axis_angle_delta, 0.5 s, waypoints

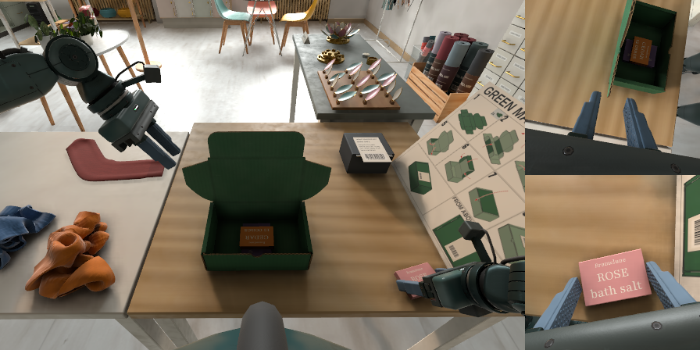R 348 -323 19, 48 14 -87, 26 -96 -1, 83. L 510 180 208, 1 -50 -86, -100 -1 0, 30. Base. Head 0 43. Camera 112 0 528, 73 0 -68, 0 -100 0

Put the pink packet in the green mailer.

right position: 0.0 0.0 1.6; rotation: -0.84 -0.44 -0.31 0.1; gripper: 7.5
